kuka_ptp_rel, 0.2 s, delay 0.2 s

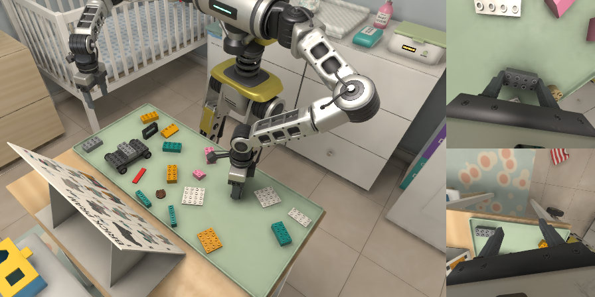R joints 77 55 -93 97 -99 77 -74, 450 -280 113, 0 0 -100, -89 -46 0, 74. L joints 80 67 -122 117 -115 57 0, 318 297 24, 0 0 -100, -86 -52 0, 63. Torso joints 458. Base. Camera 789 657 787, -52 -48 -71, -71 71 4

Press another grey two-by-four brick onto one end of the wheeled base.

R: PTP_REL {A1 -0.03, A2 -0.10, A3 0.00, A4 -0.21, A5 0.05, A6 -0.01, A7 -0.12}
L: PTP_REL {A1 1.72, A2 -1.01, A3 2.51, A4 2.34, A5 2.17, A6 3.96, A7 5.96}
L: GRIP(53.0)
